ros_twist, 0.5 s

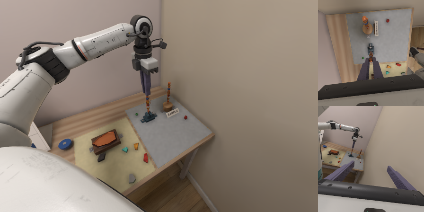R 278 -334 488, 67 66 -34, 74 -62 26, 128. L 520 303 194, 0 0 -100, -44 -90 0, 13. Base. Head 28 43. Camera 143 39 520, 65 34 -68, 46 -89 0

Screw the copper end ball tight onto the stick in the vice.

right_twist: {linear: {x: 0.000, y: 0.000, z: 0.000}, angular: {x: 0.00, y: 0.00, z: 0.00}}
right_gripper: {position: 0.128}
left_twist: {linear: {x: -0.001, y: 0.000, z: 0.000}, angular: {x: 0.00, y: -0.01, z: -1.93}}
left_gripper: {position: 0.009}
cmd_vel: {linear: {x: 0.000, y: 0.000}, angular: {z: 0.000}}
head: {pan: 0.00, tilt: 0.00}
